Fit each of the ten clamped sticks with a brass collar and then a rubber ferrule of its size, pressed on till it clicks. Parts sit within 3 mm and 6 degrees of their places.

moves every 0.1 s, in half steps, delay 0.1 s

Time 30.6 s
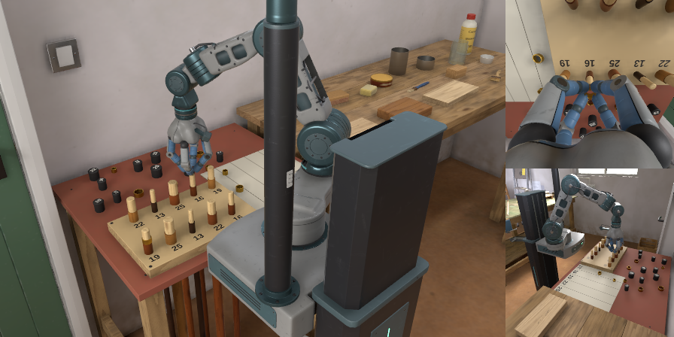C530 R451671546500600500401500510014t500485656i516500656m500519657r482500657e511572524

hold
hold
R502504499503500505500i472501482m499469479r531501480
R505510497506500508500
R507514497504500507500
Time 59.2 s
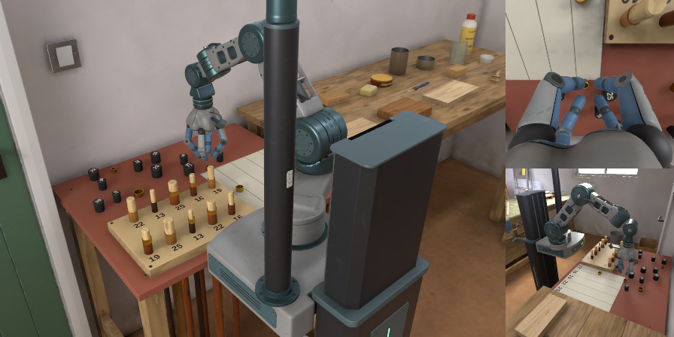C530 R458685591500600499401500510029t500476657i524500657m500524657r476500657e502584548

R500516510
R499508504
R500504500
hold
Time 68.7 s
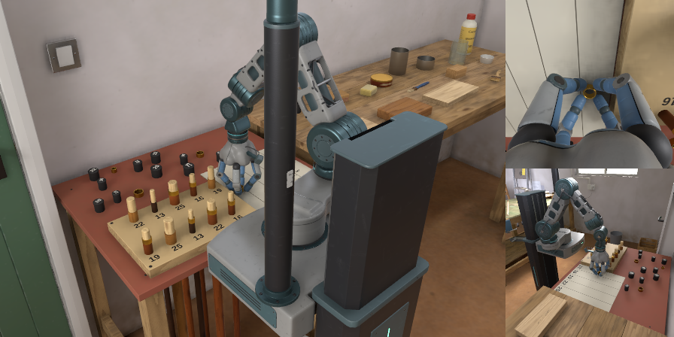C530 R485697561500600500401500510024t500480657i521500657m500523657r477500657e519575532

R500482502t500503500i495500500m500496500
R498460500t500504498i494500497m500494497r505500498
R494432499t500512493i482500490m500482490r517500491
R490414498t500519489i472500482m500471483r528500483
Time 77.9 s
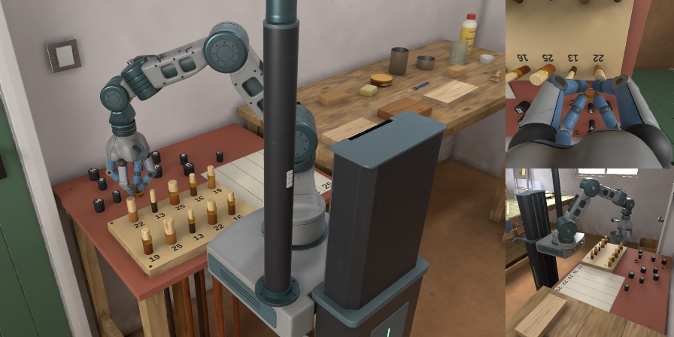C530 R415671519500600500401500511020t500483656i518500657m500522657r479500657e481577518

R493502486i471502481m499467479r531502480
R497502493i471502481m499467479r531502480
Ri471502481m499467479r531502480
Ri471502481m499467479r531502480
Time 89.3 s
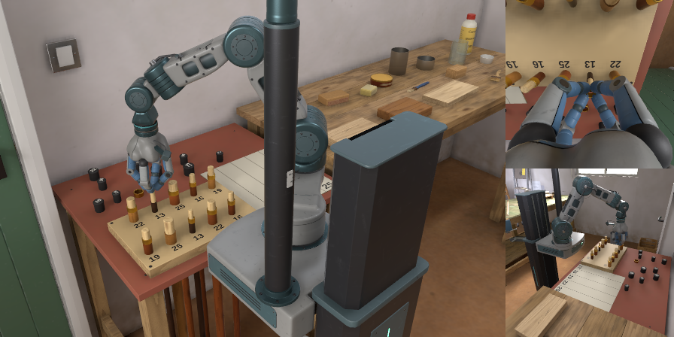C530 R427673526497600501401497510011t500488656i514500657m500518657r484500657e493574520

R500538500i471503480r530503480
R500536500i471503480r530503480
R500528500i471503480m499467478r530503480
R500518500i471503480m499467478r530503480
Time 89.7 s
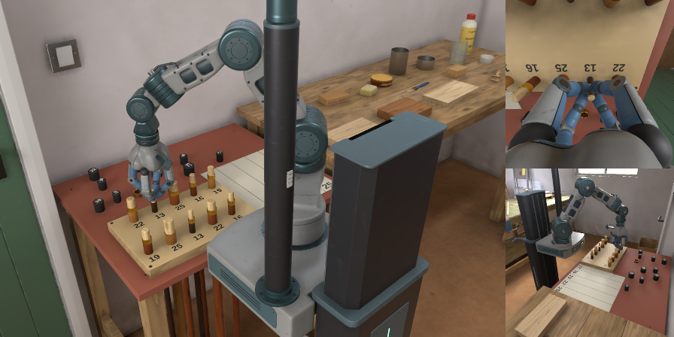C530 R427681526497600501401497510011t500488656i515500657m500518657r485500657e489577520

R500510500i471503480m499467478r530503480
Ri471503480m499467478r530503480
R500502500i471503480m499467478r530503480
Rt500516491i471503480m499467478r530503480
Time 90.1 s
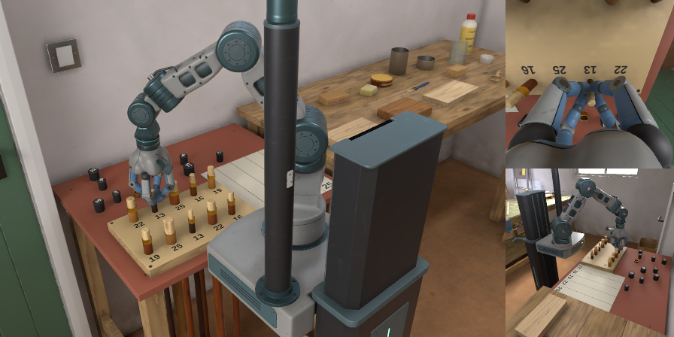C530 R427683526497600501401497510011t500488656i514500657m500518657r484500657e489577520

Ri471503480m499467478r530503480
Rt500513493i476503485m499473483r525503485
Rt500505497i490501495m500489495r510501495
R500500500t500499500i501500500m500501500r499500500
Rt500497500i503500500m500503500r497500500
R502498500t500496500i504500500m500505500r496500500
R502480500t500482500i516500500m500516500r484500500
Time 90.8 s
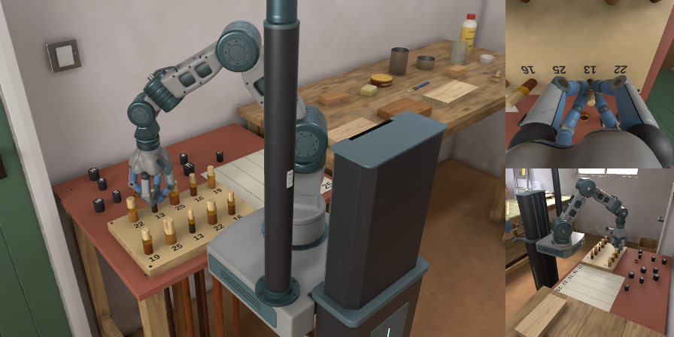C530 R427683526497600501401497510017t500485657i517500657m500521657r482500657e489577520

R500456502t500482500i516500500r484500500
R491436512t500487500i512500500m500509500r489500500
R481430526m500502500
R468452550500500498500t500499501
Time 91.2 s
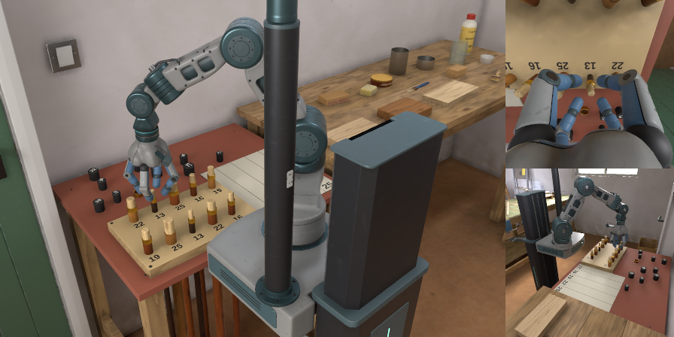C530 R427675527496600501401496510047t500468657i532500657m500534658r468500657e492575520

R455486569e461526528
R448516580499500498500
R450532581
R451544575500500498500
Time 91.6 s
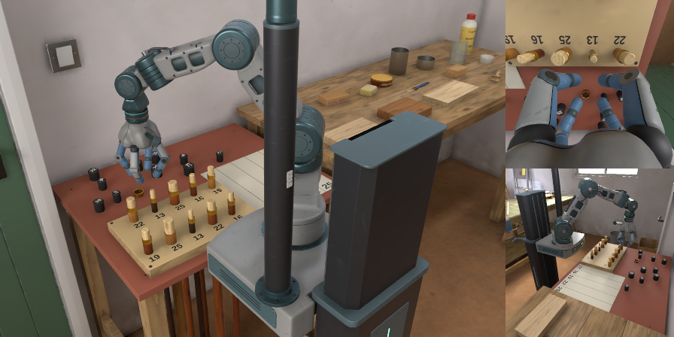C530 R419670540498600500401498510048t500467658i533500657m500533658r467500657e486578526

R455554567
R465558553
R476556540500502500500
R487546522
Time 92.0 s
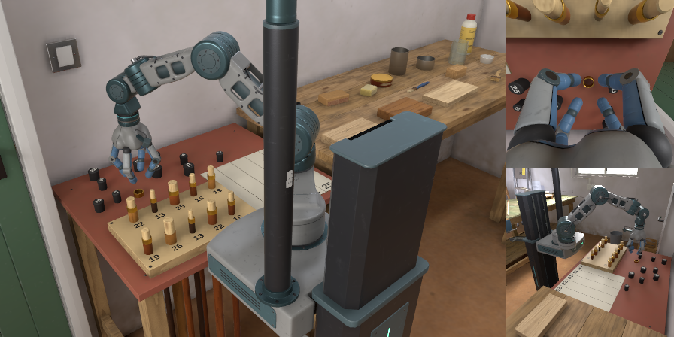C530 R410680554500600500401500510048t500467658i533500657m500533658r467500657e474587533

R491534510
R498520501
R500508500
R500504500
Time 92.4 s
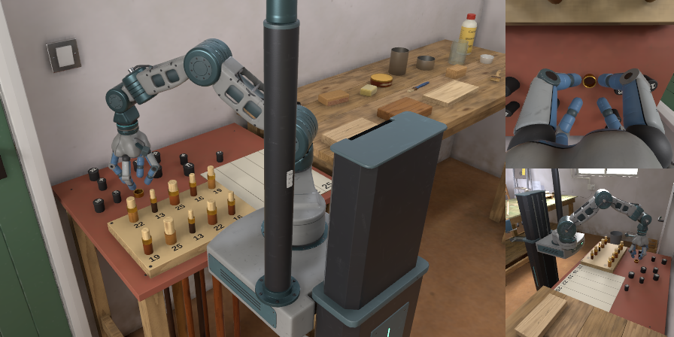C530 R408688557500600500401500511048t500467658i533500657m500533658r467500657e470591535

hold
hold
hold
R502524499t500506500i496500500m500495500r504500500
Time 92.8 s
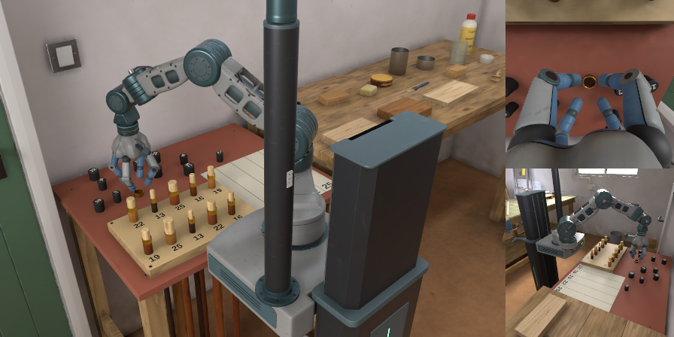C530 R408688557500600500401500511048t500467658i533500657m500533658r467500657e469592535

R502546499
R500550498t500506500i496500500m500495500r504500500
R500538500t500506500i496500500m500495500r504500500e491520504
R500520500t500506500i496500500m500495500r504500500e500516502
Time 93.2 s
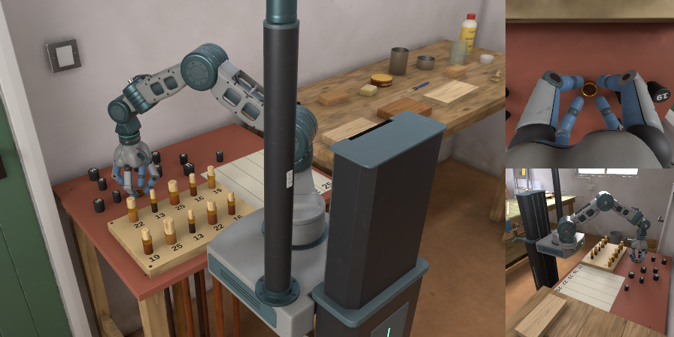C530 R408696556500600500401500511036t500473658i529500657m500528658r471500657e467594536

Rt500506500i496500501m500495500r504500501
Rt500506500i496500500m500495500r504500500
R500498500t500501500i495500500m500499500r505500500
R500480500i495500500r506500500
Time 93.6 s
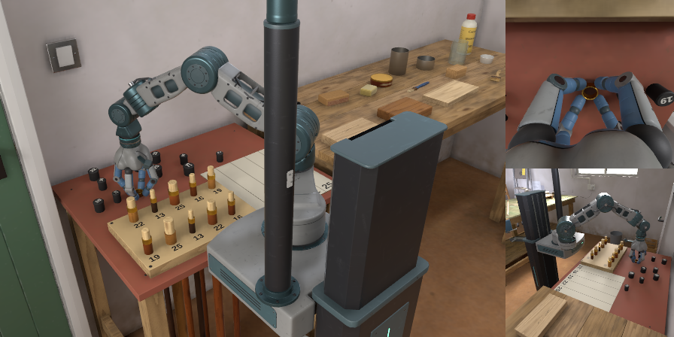C530 R408697556500600500401500511027t500479658i524500657m500525658r476500658e467596536

R503456495t500500499i495500500r501500500
R514428477t500507497i494500497m500491496r506500497
R525414455t500515493i482500490m500478490r519500490
R536416435t500522489i472500482m500468482r530500482
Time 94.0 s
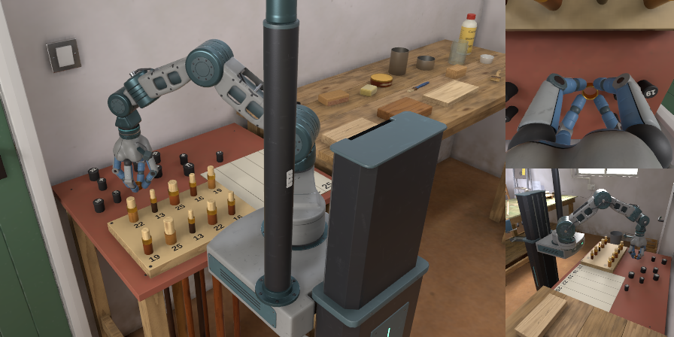C530 R410687553499600500401499511025t500480657i522500658m500524658r477500658e471591534

R543430422t500522488i470500481m500466480r532500480
R550446411m500467480
R553456406
R554464402
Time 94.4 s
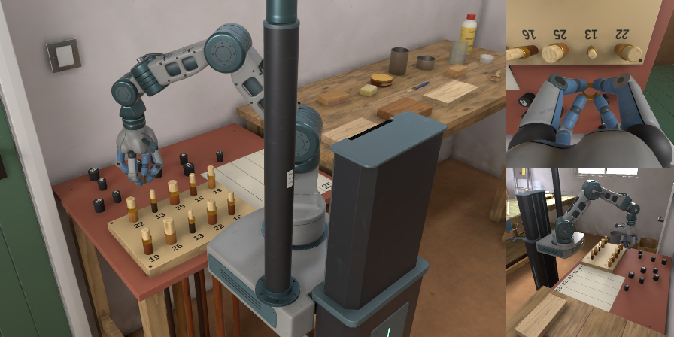C530 R420672534499600500401499511023t500481657i520500657m500523657r478500657e486577524

R554470402
R557478400
R557484398e549482466
R557492398e544488469
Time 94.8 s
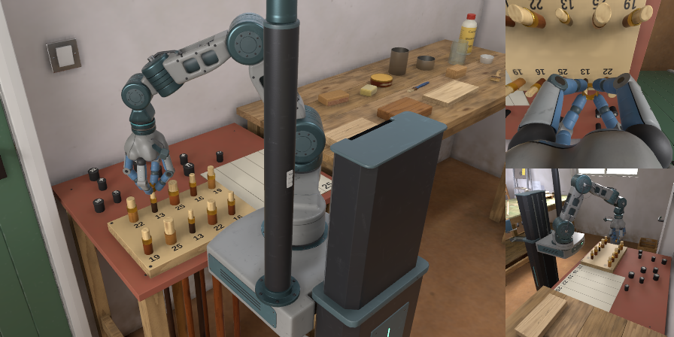C530 R430668516499600500401499511023t500481657i520500657m500523657r478500657e495572518

R555500400e536490471
R547508415499498498500
R537514433
R524518458
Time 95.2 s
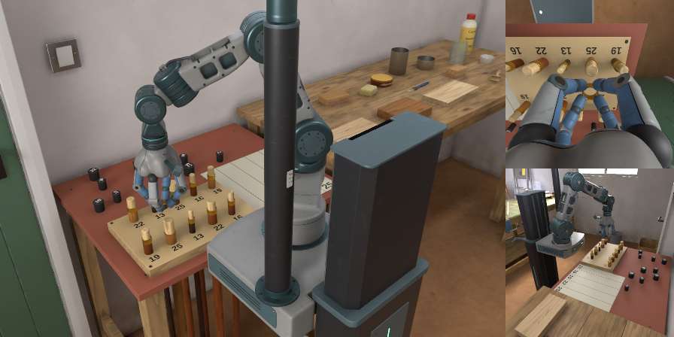C530 R440668498499600501401499511023t500481657i520500657m500523657r478500657e503570512

R511516478
R504512491
R503508497
hold
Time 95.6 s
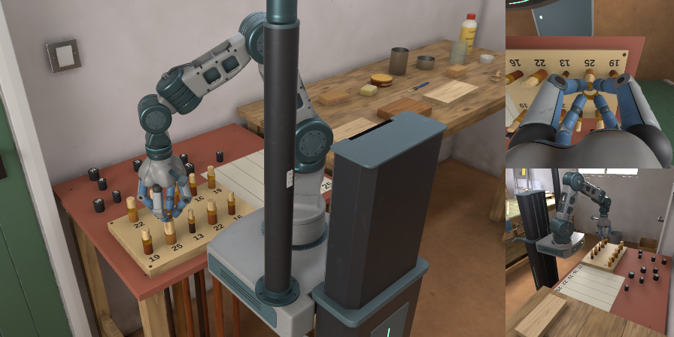C530 R443671493500600500401500510023t500481657i520500657m500523657r478500657e503570510

hold
hold
R500502500
R502506499
R502510499
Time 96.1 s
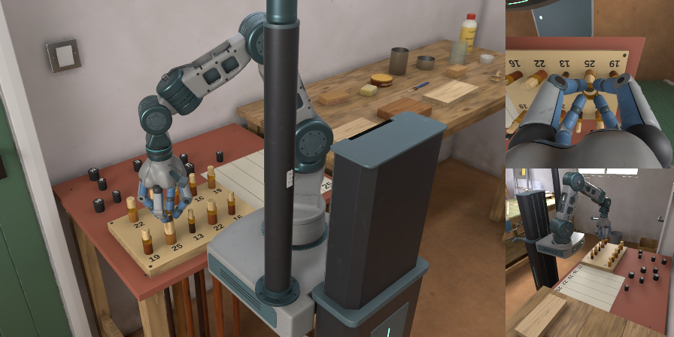C530 R443672493500600500401500510023t500481657i520500657m500523657r478500657e503570510

R502516500
R500526500
R500536500
R500538500
